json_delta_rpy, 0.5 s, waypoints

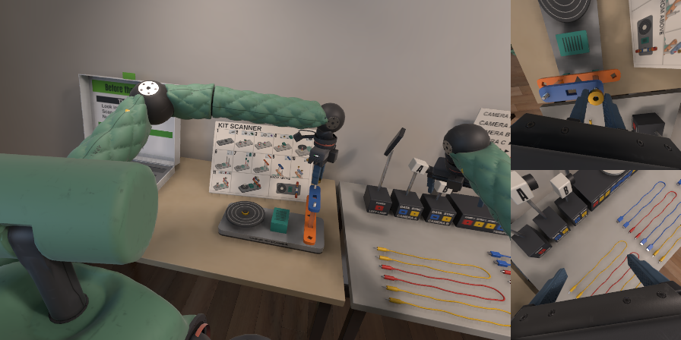R 653 -711 254, 32 -35 -88, -53 -84 14, 110. L 703 -328 208, 0 0 -100, 94 -34 0, 27. Base. Camera -105 -267 679, 85 16 -50, 21 -98 6

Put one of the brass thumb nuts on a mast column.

{"right": {"position": {"x": -0.3, "y": 0.1, "z": 0.2}}, "left": {"position": {"x": -0.8, "y": 0.5, "z": -2.5}, "grip": 0.18}}
